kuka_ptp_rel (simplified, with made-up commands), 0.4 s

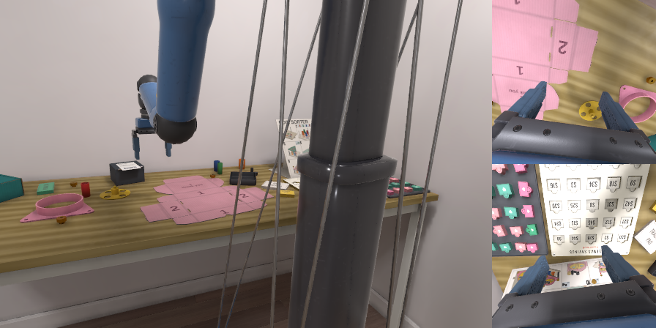R joints 48 27 79 0 -107 -48, 424 -597 973, 0 0 -100, 0 100 0, 94. L joints -3 16 95 0 -112 3, 526 191 969, 0 0 -100, 0 100 0, 94. Torso joints 783. Base. Camera -452 419 1194, 82 -51 -25, -52 -86 3

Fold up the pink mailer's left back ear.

R: PTP_REL {A1 -1.07, A2 -1.04, A3 1.56, A4 -0.05, A5 -0.57, A6 -0.94}
R: GRIP(84.0)
L: PTP_REL {A1 0.17, A2 0.83, A3 -2.61, A4 0.01, A5 1.72, A6 -0.17}
L: GRIP(54.0)
